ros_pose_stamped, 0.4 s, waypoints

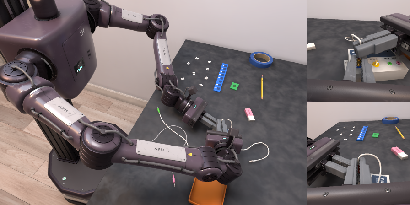R 667 -58 71, -6 97 -22, 100 6 0, 4. L 659 -53 45, 91 -34 -22, -35 -94 0, 8. Camera 546 -589 706, -16 66 -73, 97 23 0
right_pose: {position: {x: 0.6671, y: -0.0584, z: 0.0713}, orientation: {x: -0.535, y: -0.567, z: -0.430, w: 0.455}}
right_gripper: {position: 0.0037}
left_pose: {position: {x: 0.6594, y: -0.0532, z: 0.0450}, orientation: {x: 0.770, y: -0.137, z: 0.614, w: 0.110}}
left_gripper: {position: 0.0077}

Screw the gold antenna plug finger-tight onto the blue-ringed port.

right_pose: {position: {x: 0.6675, y: -0.0580, z: 0.0723}, orientation: {x: -0.534, y: -0.566, z: -0.431, w: 0.456}}
right_gripper: {position: 0.0013}
left_pose: {position: {x: 0.6629, y: -0.0500, z: 0.0450}, orientation: {x: 0.690, y: -0.368, z: 0.550, w: 0.293}}
left_gripper: {position: 0.0000}
